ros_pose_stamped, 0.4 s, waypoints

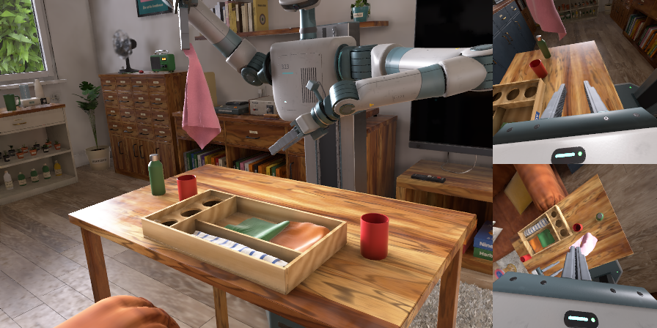R 560 -154 464, 21 18 -96, -58 -77 -27, 2. L 469 110 160, 1 -81 -59, -100 0 -1, 45. Base. Camera 1425 802 460, -73 -63 -28, -64 77 -6
right_pose: {position: {x: 0.5598, y: -0.1544, z: 0.4645}, orientation: {x: -0.939, y: 0.316, z: -0.072, w: 0.118}}
right_gripper: {position: 0.0018}
left_pose: {position: {x: 0.4689, y: 0.1098, z: 0.1601}, orientation: {x: 0.630, y: -0.630, z: 0.323, w: 0.318}}
left_gripper: {position: 0.0450}
base: {forward: 0.0000, left: 0.0000, turn_left: 0.000}

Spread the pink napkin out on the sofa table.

right_pose: {position: {x: 0.5303, y: -0.1499, z: 0.4401}, orientation: {x: -0.888, y: 0.447, z: -0.012, w: 0.105}}
right_gripper: {position: 0.0026}
left_pose: {position: {x: 0.4764, y: 0.0894, z: 0.1635}, orientation: {x: 0.610, y: -0.607, z: 0.361, w: 0.359}}
base: {forward: 0.0000, left: -0.0001, turn_left: 0.000}
